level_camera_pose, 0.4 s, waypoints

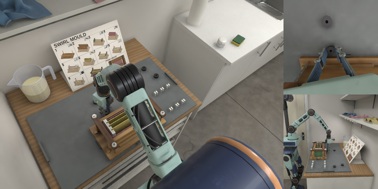R -124 1017 593, 0 100 0, 62 0 79, 30. Base. Camera 1052, 6 82 57, 100 -8 0
R469754398500600500562500579030 B500500500

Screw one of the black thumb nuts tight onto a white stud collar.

R470725394500600499552501585000
